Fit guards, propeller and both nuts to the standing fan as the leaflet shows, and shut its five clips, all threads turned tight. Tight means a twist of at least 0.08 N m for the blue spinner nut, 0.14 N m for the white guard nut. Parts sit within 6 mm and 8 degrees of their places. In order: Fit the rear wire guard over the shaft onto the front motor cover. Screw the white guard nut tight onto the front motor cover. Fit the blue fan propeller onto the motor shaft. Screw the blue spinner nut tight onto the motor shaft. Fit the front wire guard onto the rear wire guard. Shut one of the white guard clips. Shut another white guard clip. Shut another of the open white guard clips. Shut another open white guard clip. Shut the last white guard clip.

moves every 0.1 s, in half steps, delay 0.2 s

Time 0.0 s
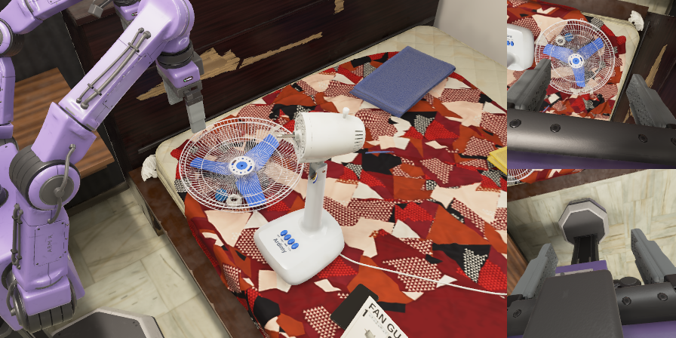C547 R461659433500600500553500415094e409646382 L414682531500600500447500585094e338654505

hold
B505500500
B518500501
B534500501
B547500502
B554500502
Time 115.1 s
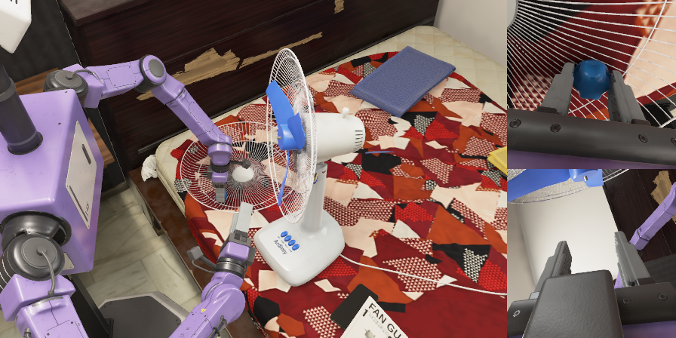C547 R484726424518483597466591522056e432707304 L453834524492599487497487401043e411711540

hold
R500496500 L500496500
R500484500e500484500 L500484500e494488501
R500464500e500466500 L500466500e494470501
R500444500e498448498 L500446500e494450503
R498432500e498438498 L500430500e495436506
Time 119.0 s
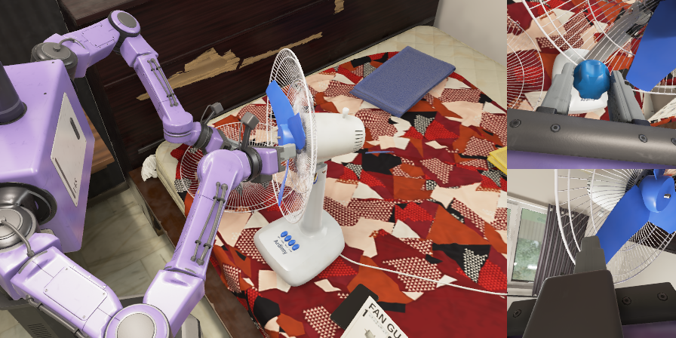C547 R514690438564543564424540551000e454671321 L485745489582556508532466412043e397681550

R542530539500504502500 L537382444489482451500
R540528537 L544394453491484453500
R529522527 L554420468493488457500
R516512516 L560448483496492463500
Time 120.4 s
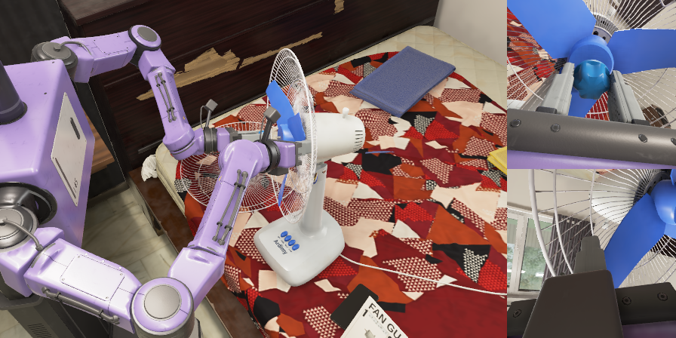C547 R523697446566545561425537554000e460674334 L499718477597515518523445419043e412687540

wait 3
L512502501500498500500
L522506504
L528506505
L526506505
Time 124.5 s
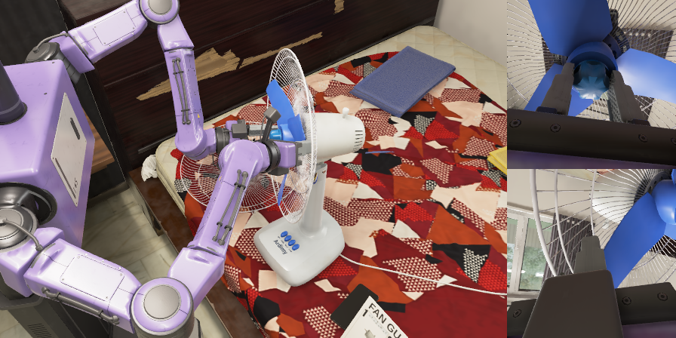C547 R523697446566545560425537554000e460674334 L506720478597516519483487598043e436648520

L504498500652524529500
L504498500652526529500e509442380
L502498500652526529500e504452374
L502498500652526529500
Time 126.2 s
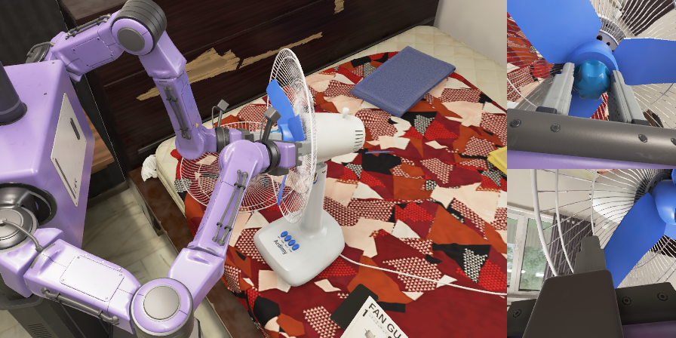C547 R523697446566545561425537554000e460674334 L506720478597515519525441423043e438629467

hold
L498500500492498497500
L498500500455492491500
L500500500413486484500e515502578
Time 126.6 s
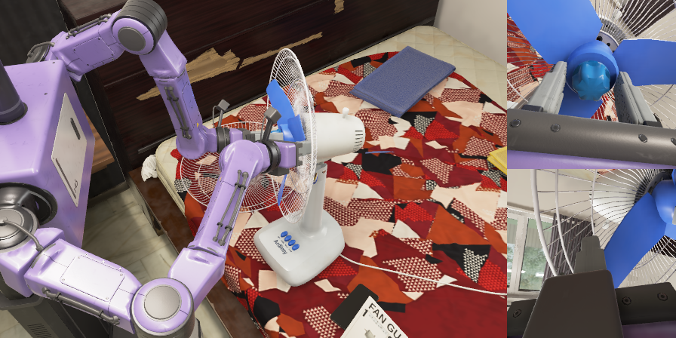C547 R524697446566545560425537554000e460674334 L507720478597516519525440424060e438628467

L500502500378482476500
L502500502360478472500e516516629
L500500502354478472500
L500498502352476471500e503534637
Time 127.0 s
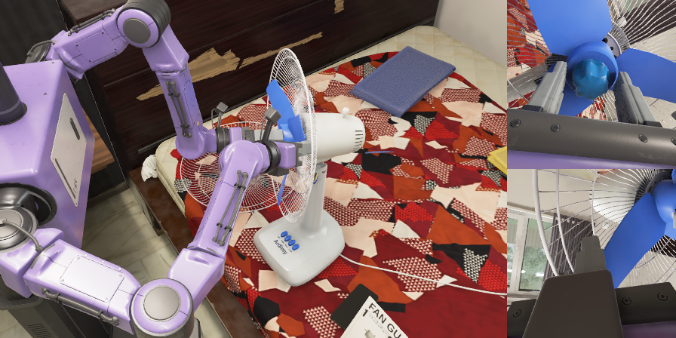C547 R523697446566545561425537554000e460674334 L506720478597516520524417450060e439629476

L500498500352478471500
L500498500350476471500
L500498500350476471500e486560621
L500500502350476471500
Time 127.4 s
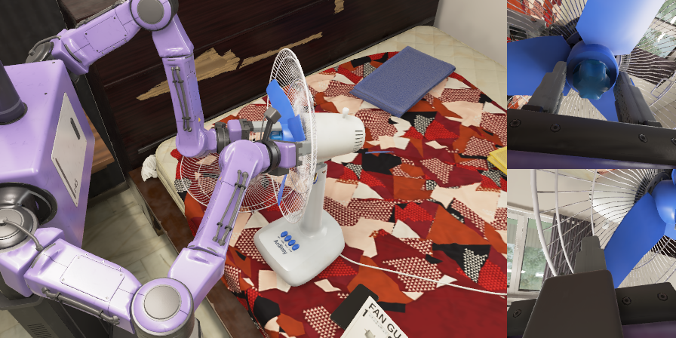C547 R523697446566545561425537554000e460674334 L506720478597516520511404526060e440633496

L500500502352478471500e476574608
L502498502352478471500
L500498502352476471500e466580591
L500498502352476471500
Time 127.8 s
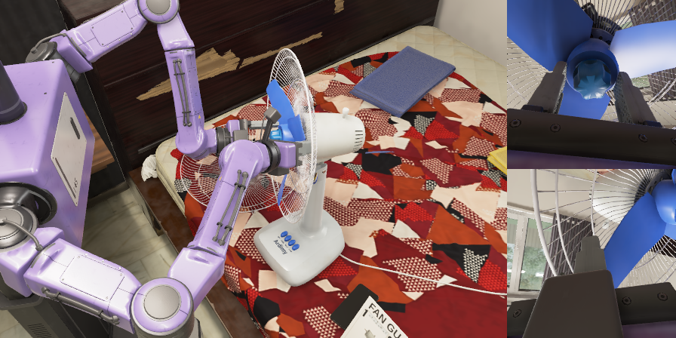C547 R523697446566545561425537554000e460674334 L506720478597516519493443582060e438642513

L500500502352476471500
L500498502353476469500
L500498502351476469500e464574552
L500500500351476469500
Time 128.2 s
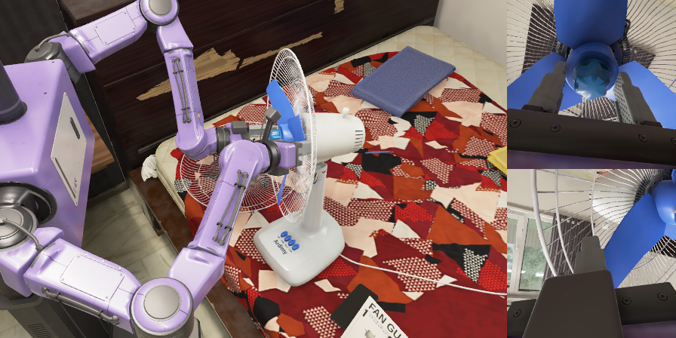C547 R523697446566545561425537554000e460674334 L506720478597516519477528593060e433654526

L500500500350478471500
L500498500350478471500
L500498502352478471500e465560526
L500498502352476471500
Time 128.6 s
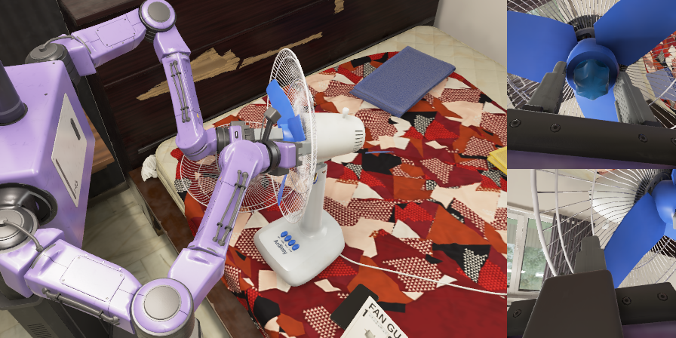C547 R523697446566545561425537554000e460674334 L506720478597516519478588541060e428665533

L500500502352476471500
L500500500350476471500
L500500500350476471500e473550509
L500500500350476471500
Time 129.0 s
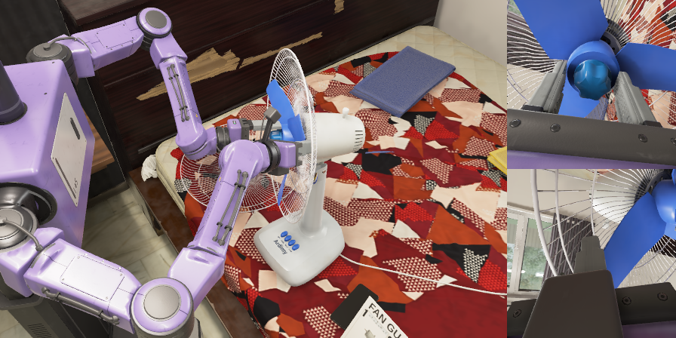C547 R523697446566545561425537554000e460674334 L506719478597516519490596473060e423674537

L500500502350476471500
L500500502350476471500
L500500500350476471500e475542503
R500500500 L500500500350476471500
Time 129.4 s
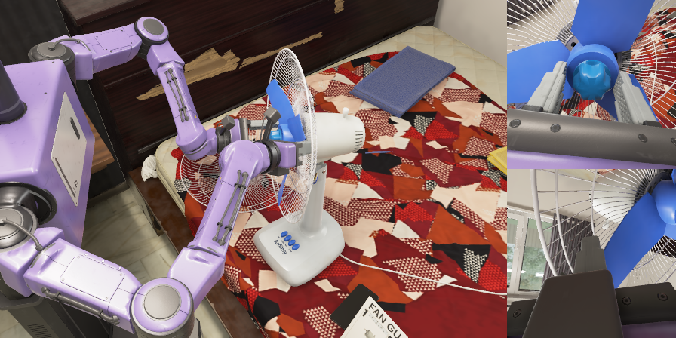C547 R523697446566545561425537554000e460674334 L507720478597516519509548413060e419681538

L500500500350476471500
L500500500350476471500
L498500500350476471500e476538497
L498500500350476471500
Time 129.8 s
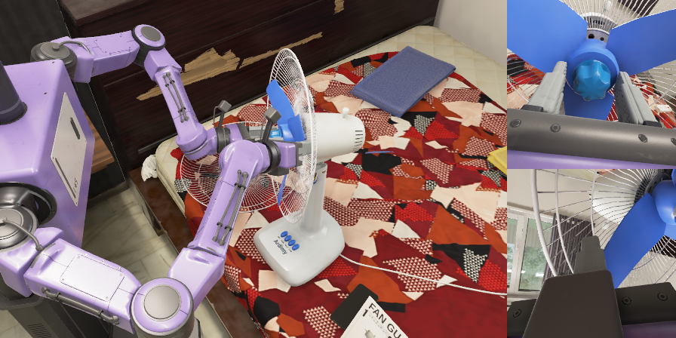C547 R523697446566545561425537554000e460674334 L507720478597515519524461411060e415687539

L498500500352476471500
L500500500358476474500
L500500500396482480500
L500500500437490489500
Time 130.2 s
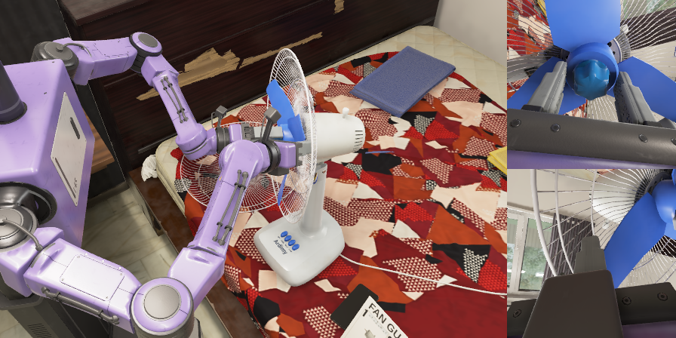C547 R523697446566545561425537554000e460674334 L506720478597515519521407469060e412692538

hold
hold
hold
hold
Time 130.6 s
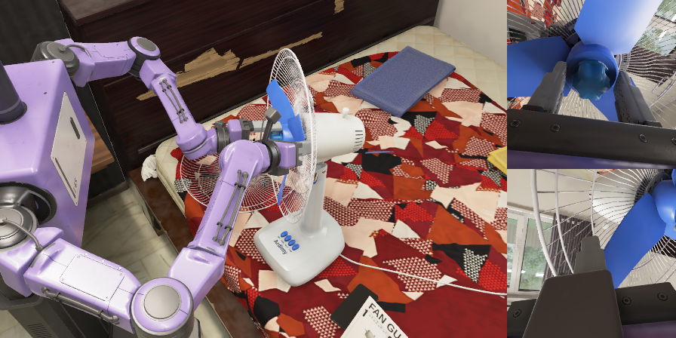C547 R523697446566545561425537554000e460674334 L506720478597516519513402513060e410695538

L500500500500500500497
hold
L500500500500500500497
hold
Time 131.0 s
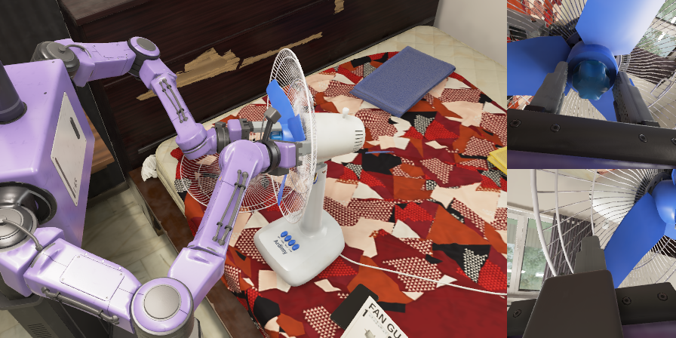C547 R523697446566545561425537554000e460674334 L506720478597516519513402516057e410695538

L500498500500500500497
hold
L500498500500500500497
L500500500
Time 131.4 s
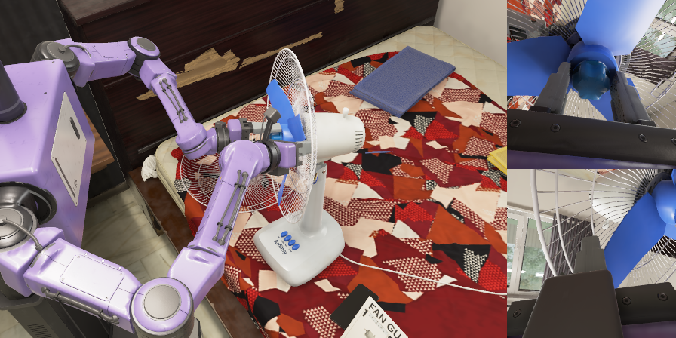C547 R523697446566545561425537554000e460674334 L506720478597516519513402516051e410695538

L500500500500500500497
hold
L500500500500500500497
hold
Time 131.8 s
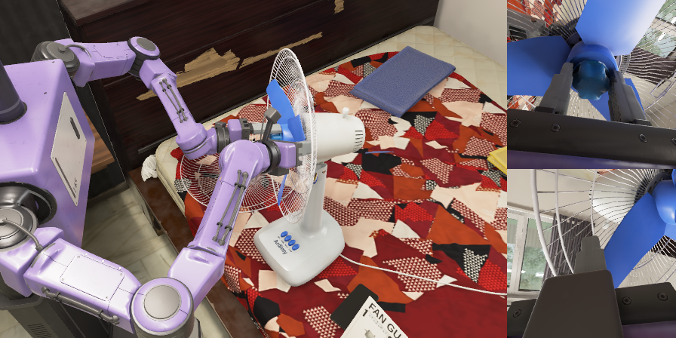C547 R524697446566545561425537554000e460674334 L506720478597516519513402516045e410695538

L500498500508500501497e498506500
L500498500545506507500
L500498500589514516500
L500498500624520522500
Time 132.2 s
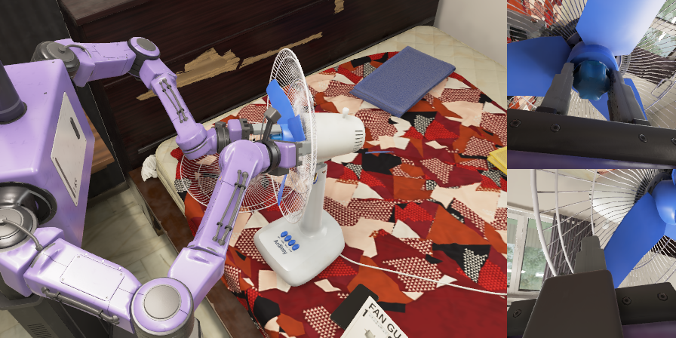C547 R524697446566545560425537554000e460674334 L506720478597516519514402514043e410695538

L500498500642524526500
L500498500648524527500e520468502
L500498500650524529500
L500498500652524529500
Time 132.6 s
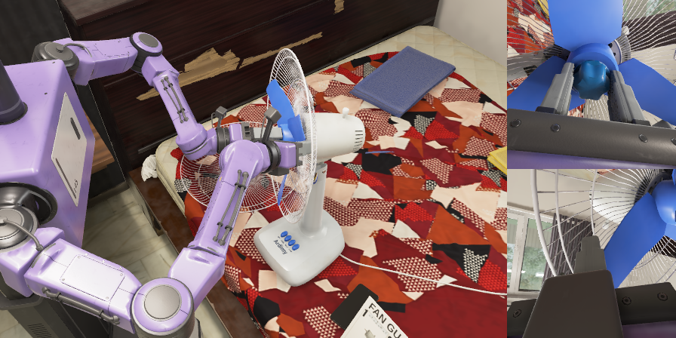C547 R524697446566545560425537554000e460674334 L506720478597516519523414454043e412692538

L500498500652524529500
L500500500652524529500e522464498
L500500500652524529500
L500500502652524529500
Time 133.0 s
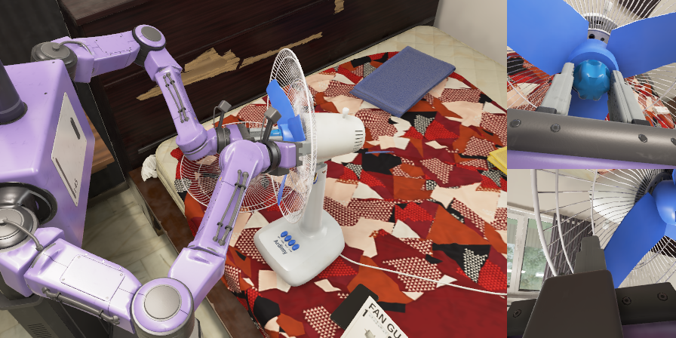C547 R524697446566545560425537554000e460674334 L507720478597515519524468408043e416686538

L500500502652524529500
L500500502652524529500e523458495
L500500502652524529500
L500500502652524529500
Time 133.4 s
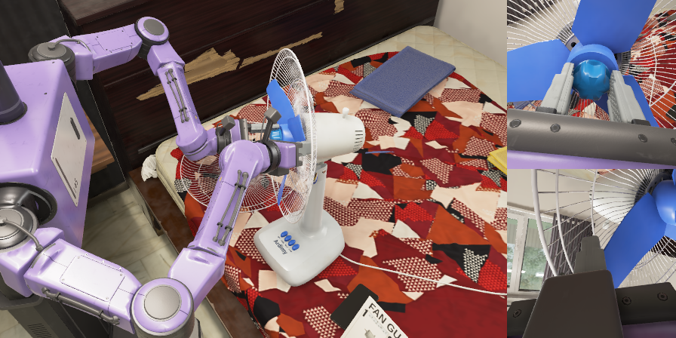C547 R524697446566545560425537554000e460674334 L507720478597515519508556417043e419680538

L500498502652524529500
L500498502652524529500e528448481
L500498502652524529500
L500498502652524529500
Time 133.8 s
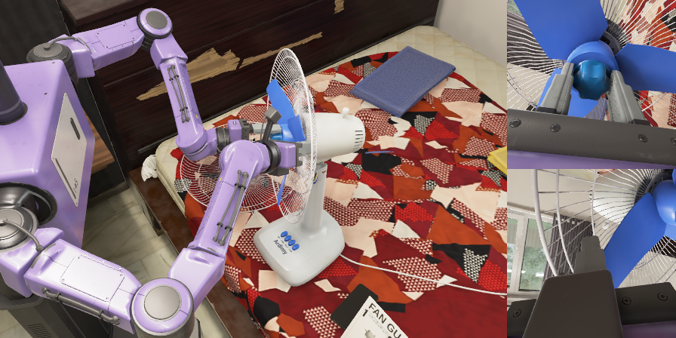C547 R524697446566545560425537554000e460674334 L507720478597515519488598483043e424673536

L500498502652524529500
L500498502652524529500e532434463
L500498502652522529500
L500498502652522529500
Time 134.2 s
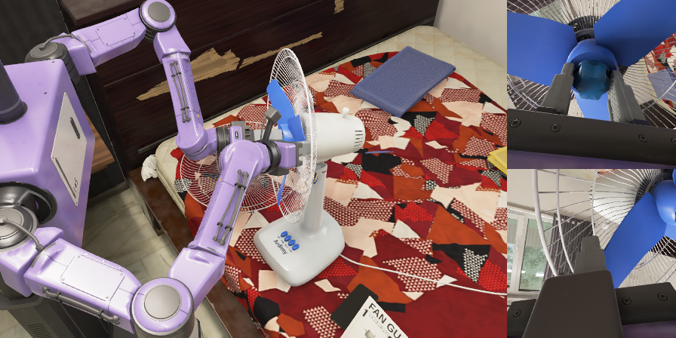C547 R524697446566545560425537554000e460674334 L507720478597515518477577559043e428664533

L500498502652522529500e535424438
L500498502652524529500
L500496502652524529500e529424423
L500496502652524527500
